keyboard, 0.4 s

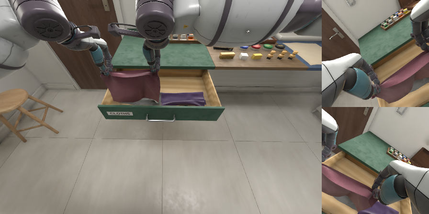R -30 294 423, 0 100 -1, 2 1 100, 0, tips 23 65 149, 30 82 153, 5 77 153. L -230 298 423, 0 100 -2, -2 -2 -100, 0, tips 24 -55 153, 31 -74 153, 4 -63 154. Base. Camera 1223, 0 79 62, 100 0 0

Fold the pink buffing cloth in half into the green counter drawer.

R> f15 w3 L> a1 f16 w2
